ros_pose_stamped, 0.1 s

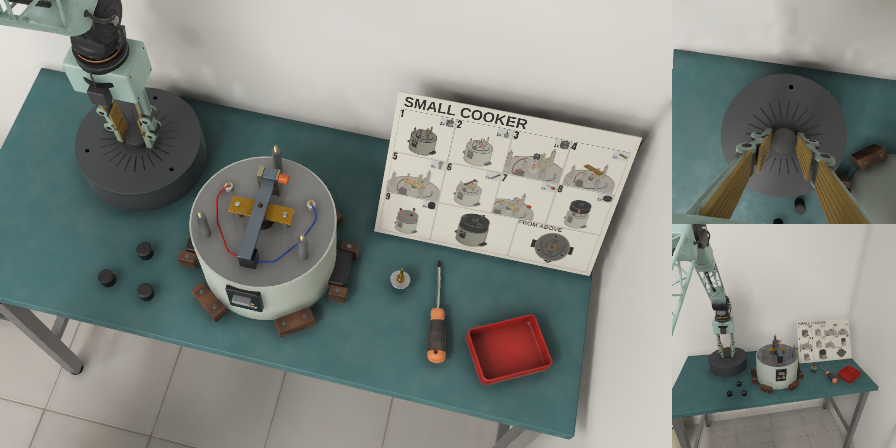R 881 -106 844, -1 0 -100, 0 -100 0, 46. Base. Camera 168 -679 2141, 43 10 -90, 24 -97 0
pose: {position: {x: 0.8810, y: -0.1064, z: 0.8444}, orientation: {x: 1.000, y: 0.000, z: -0.004, w: 0.002}}
gripper: {position: 0.0463}
base: {forward: 0.0000, left: 0.0000, turn_left: 0.000}

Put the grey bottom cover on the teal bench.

pose: {position: {x: 0.8803, y: -0.1077, z: 0.8384}, orientation: {x: 1.000, y: 0.000, z: 0.000, w: 0.002}}
gripper: {position: 0.0367}
base: {forward: 0.0001, left: 0.0000, turn_left: 0.000}
